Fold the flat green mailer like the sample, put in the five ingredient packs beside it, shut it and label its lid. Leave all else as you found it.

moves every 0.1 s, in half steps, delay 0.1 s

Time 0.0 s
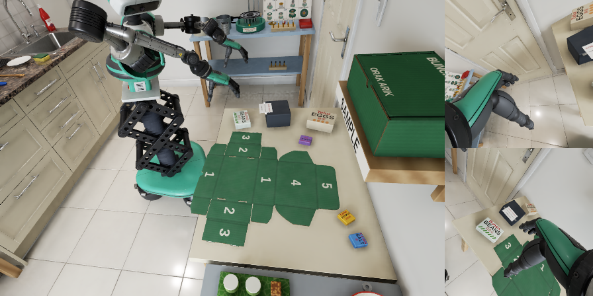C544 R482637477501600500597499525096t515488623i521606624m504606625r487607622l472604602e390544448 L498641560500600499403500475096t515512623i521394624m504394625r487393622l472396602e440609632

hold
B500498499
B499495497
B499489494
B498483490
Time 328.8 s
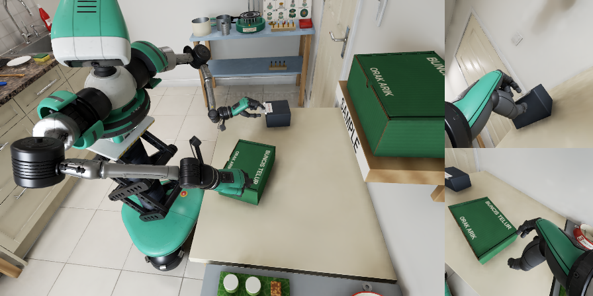C544 R488654371496594534599500511060t515509624i524584625m506584626r490540566l478539559e386583341 L523672491588547508453588496014t515473624i515432625m506456575r490460566l478461560e452626557

Lt500496500
Li500504500
Lt500496500i500504500
Lt500496500i500504500
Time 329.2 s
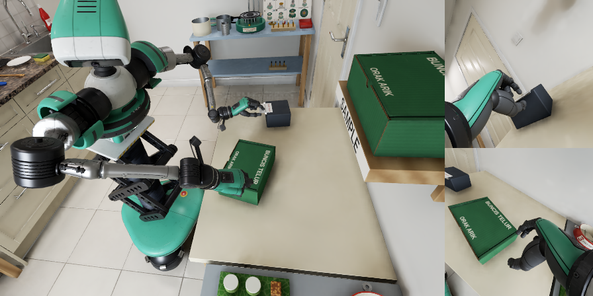C544 R488654371496594534599500511060t515509624i524584625m506584626r490540566l478539559e386583341 L523672491588547508453588496006t515467624i516437625m506456575r490460566l478461560e452626557

Lt500496500i500504500
Lt499496500i500504500
Lt500496500i501504500
Lt500496500i501504500
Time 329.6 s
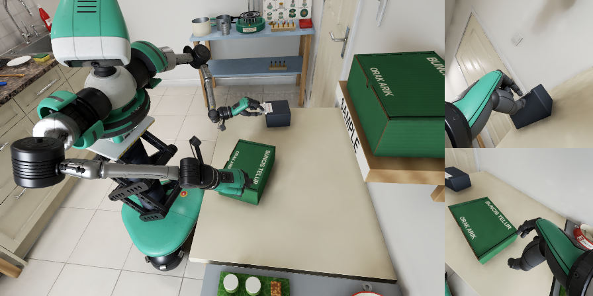C544 R488654371496594534599500511060t515509624i524584625m506584626r490540566l478539559e386583341 L523672491588547508453588496000t515463624i516442625m506456575r490460566l478461560e452626557

Lt500496500i500504500
Li500502500
Lt500496498i500505498m500500499r500500499l500500499
Lt501491496i502510496m500500497r500500497l501500497
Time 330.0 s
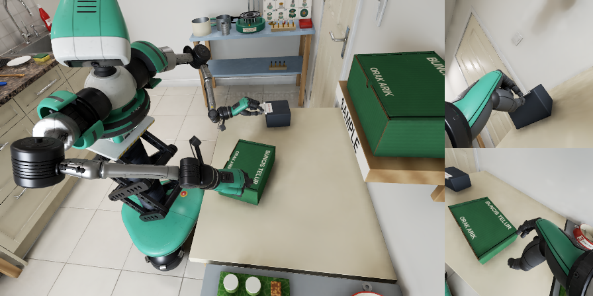C544 R488654371496594534599500511060t515509624i524584625m506584626r490540566l478539559e386583341 L523671491588547508453588496000t515459625i516444626m506456575r490460566l478461560e452626557

Lt502488495i503514494
Lt501490496m500500497r500500497l501499497
Lm500500497r500500497l501499497
Lm500500497r500500497
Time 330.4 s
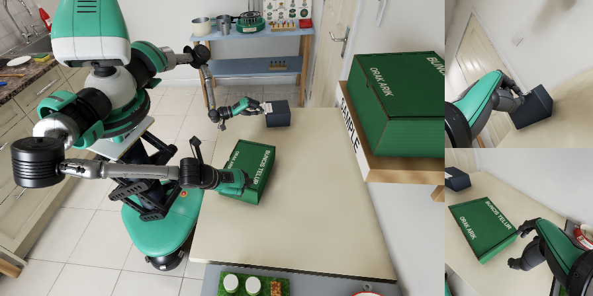C544 R488654371496594534599500511060t515509624i524584625m506584626r490540566l478539559e386583341 L523671491588547508453588496000t516457623i517445625m506456571r490460563l479461557e452626557

Lm500500497r500500497l500500498
Lm500500497r500500497l500500498
hold
Lm500500497r500499498l500499498
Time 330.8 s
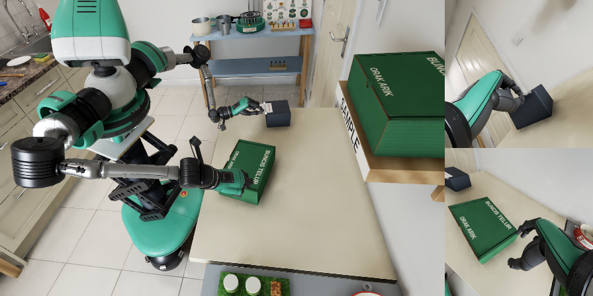C544 R488654371496594534599500511060t515509624i524584625m506584626r490540566l478539559e386583341 L523671491588547508453588496000t516457623i518445625m506456567r491460559l479460553e452626557

hold
Lm500500497
Lm500499498r499499499l500499499
hold
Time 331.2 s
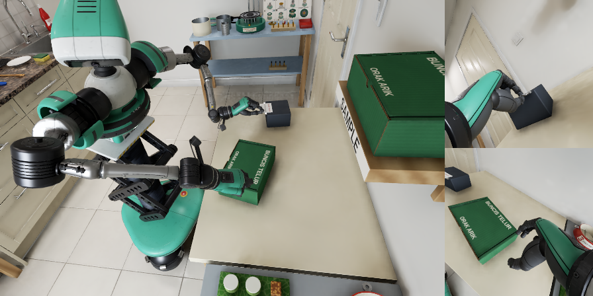C544 R488654371496594534599500511060t515509624i524584625m506584626r490540566l478539559e386583341 L523671491588547508453588496000t516457623i518445625m506456564r491459557l479459552e452626557

hold
Lt501491497r500498499
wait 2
L504490500
L508482501
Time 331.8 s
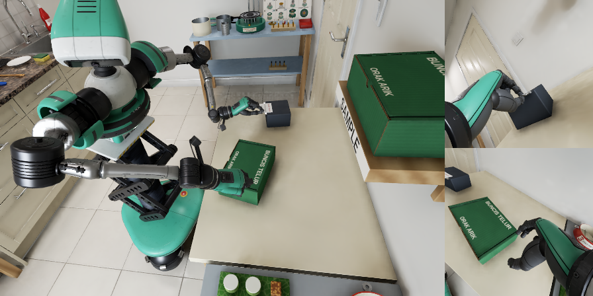C544 R488654371496594534599500511060t515509624i524584625m506584626r490540566l478539559e386583341 L523671491588547508453588496000t516456623i518446625m506455563r490457556l478458551e452625557

L514478502
L517478504
L523476505
L529474506
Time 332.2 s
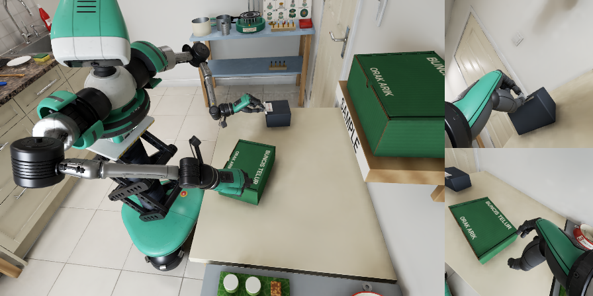C544 R488654371496594534599500511060t515509624i524584625m506584626r490540566l478539559e386583341 L525667491588548507452588496000t516459624i518447624m506455563r490457556l478458551e452624558

L531472508
L533474508t502489496i501510496
L523472505
L517464504
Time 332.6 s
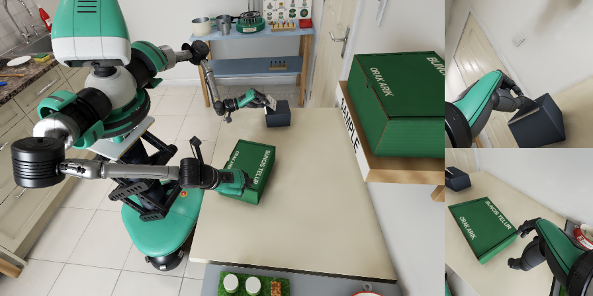C544 R489654371496594534599500511060t515509624i524584625m506584626r490540566l478539559e386583341 L531662493588547508453588496000t515458624i518448624m506455563r490457556l478458551e451621559

L508458503
L504460500
L502470500t503488495
L502484500
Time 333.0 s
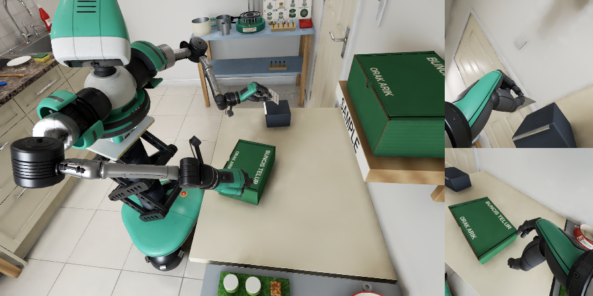C544 R488654371496594534599500511060t515509624i524584625m506584626r490540566l478539559e386583341 L533653493588547508453588496000t515458623i518448624m506455563r490457556l478458551e450618561

L500492500
hold
hold
hold
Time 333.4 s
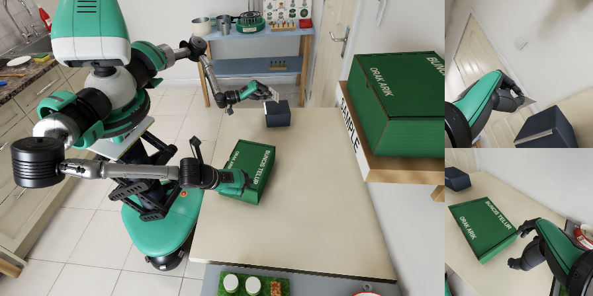C544 R488654371496594534599500511060t515509624i524584625m506584626r490540566l478539559e386583341 L533652493588547508453588496000t515458623i518447624m506455563r490457556l478458551e450618562

R511494507490476503500 L483496464500502498500
R522488515481452506500 L468492425500504498500e532518466
R527488519479442507500 L462490408500506498500e541520455
R527488519479442507500 L464490410500508498500
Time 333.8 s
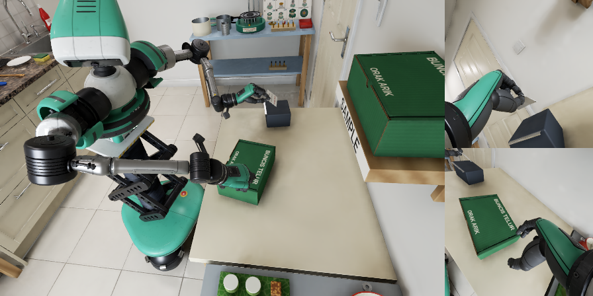C544 R492652374485597521592506538060t515509624i524584625m506584626r490540566l478539559e396585345 L528650480589546505454589497000t515458623i518447624m506455563r490457556l478458551e455621556

R525488519477442507500 L462490410500508498500
R523484519477444507500 L463488412500506498500
R523486519477444509500 L461490412500506498500e532526437
R523488519477442509500 L461494412502508498500t504489496e530524434
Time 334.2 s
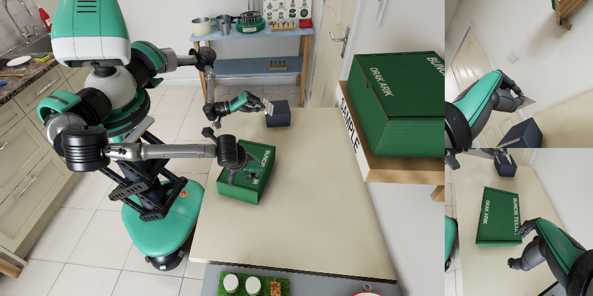C544 R496650377476597499572518567060t515509624i524584625m506584626r490540566l478539559e407587353 L521649463589545501455589499000t515458623i518447624m506455563r490457556l478458551e460626547

R523490521477442507500 L462496410502508498500e527524430
R519490520479446507500 L462498410500508498500e525526426
R511490511486466504500 L463496412500508496500e521524425
L463498412500508496500e515524424
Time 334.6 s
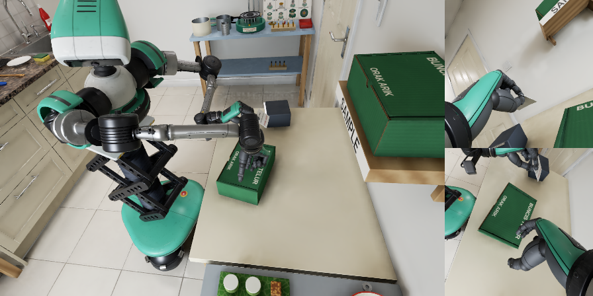C544 R500647380477594473538534586060t515509624i524584625m506584626r490540566l478539559e422591372 L512648442590543496457590502000t516458623i518448624m506455563r490457556l478458551e468632528

L460500410500508498500e508522422
R498500500 L460504408500510498500e504520421
L463506412500510498500e500518421
L463506414500508498500e496518422
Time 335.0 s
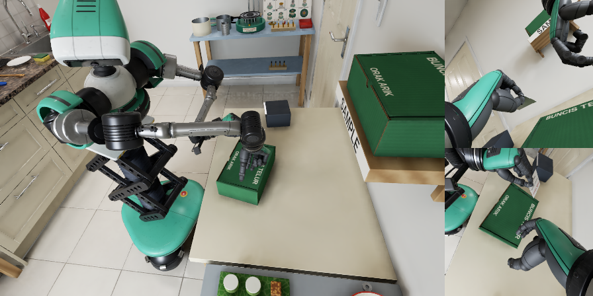C544 R500647380477594473537534586060t515509624i524584625m506584626r490540566l478539559e422590372 L504648424590542491459591504000t516458623i518448624m506455563r490457556l478458551e469636515

L468508419500506496500e491516427
L475514429499506494500e488516435
L485516443499504492500e482524452
L493518459499502490500e477530465
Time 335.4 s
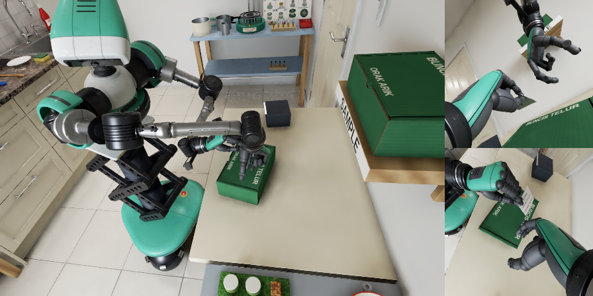C544 R500647380477594473537534586060t515509624i524584625m506584626r490540566l478539559e422590372 L498651408591538487462592505000t516458623i518448624m506455563r490457556l478458551e467639499

L497512474499502492500t504488495i500510496e483522478
L498508486
hold
hold
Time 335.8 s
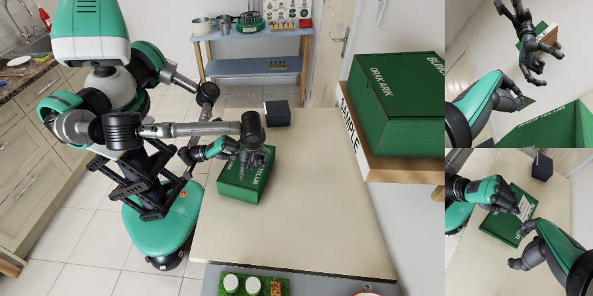C544 R500647380477594473538534586060t515509624i524584625m506584626r490540566l478539559e422590372 L498653403593534487466594505000t515458623i517447624m506455563r490457556l478458551e463644493

hold
L500512500
L500522500
L496524502501500506500
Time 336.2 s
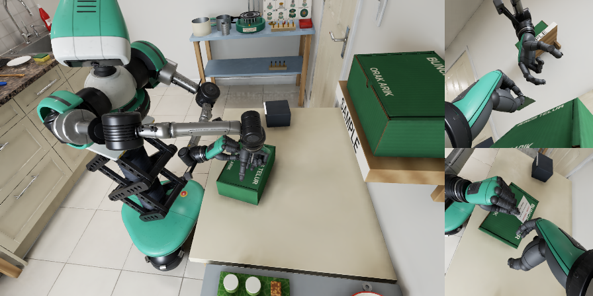C544 R500647380477594473538534586060t515509624i524584625m506584626r490540566l478539559e422590372 L498656403593535486466594505000t515458623i517447624m506455563r490457556l478458551e463645493

L490520503501500512500
L487520506502500518500
L485520508502500520500
L487518508503500524500
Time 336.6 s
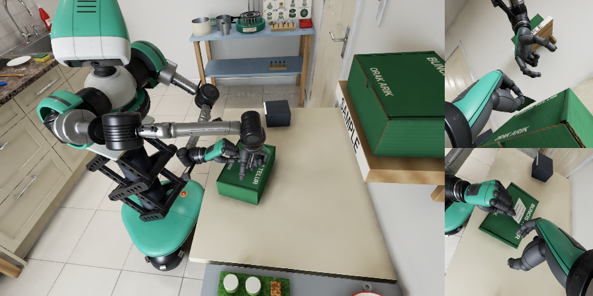C544 R500647380477594473538534586060t515509624i524584625m506584626r490540566l478539559e422590372 L495661404588545487455589507000t515458623i517447624m506455563r490457556l478458551e462647494

L489520505503498526500
L490518503503498526500e499502504
L492516503503500522500
L498510502502500516500
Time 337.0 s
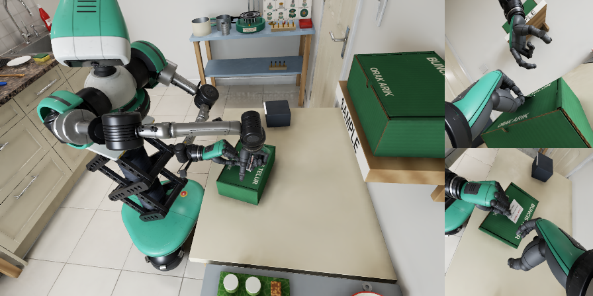C544 R500647380477594473538534586060t515509624i524584625m506584626r490540566l478539559e422590372 L493665405579561489440580508000t515458623i517447624m506455563r490457556l478458551e461648496

R500500500 L498508502501500510500
hold
hold
hold
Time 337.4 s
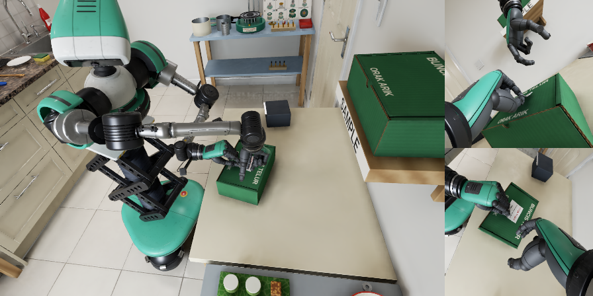C544 R500647380477594473538534586060t515509624i524584625m506584626r490540566l478539559e422590372 L493666405576564489436577509000t515458623i517447624m506455563r490457556l478458551e461649496

R495518541
R492536582500502500500
R490544596
R489542588500502500500
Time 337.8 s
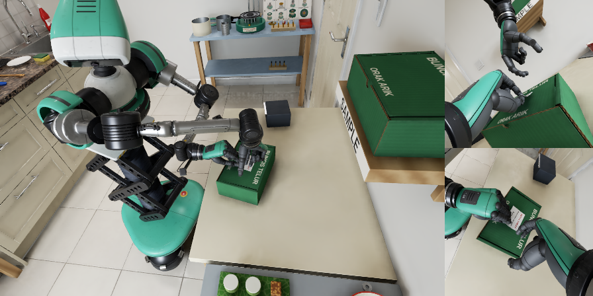C544 R499654393477593473538534586060t515509624i524584625m506584626r490540566l478539559e422590372 L493666405576564489437577509000t515458623i517447624m506455563r490457556l478458551e461649496

R488544568
R492542545
R495538523
R497530508
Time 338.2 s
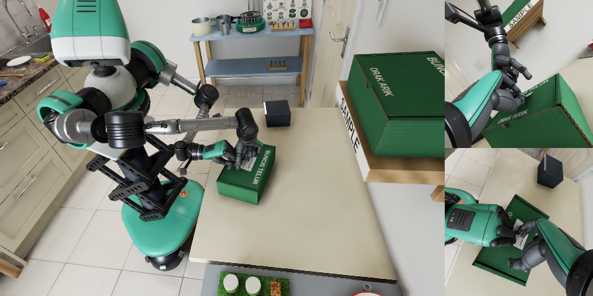C544 R497663404476593473538535586060t515509624i524584625m506584626r490540566l478539559e423592374 L493666405576564489437577509000t515458623i517447624m506455563r490457556l478458551e461649496

R498520502
R498518498e499516494
Ri500503501m500504501e499516494 Li501509496
Ri500504501
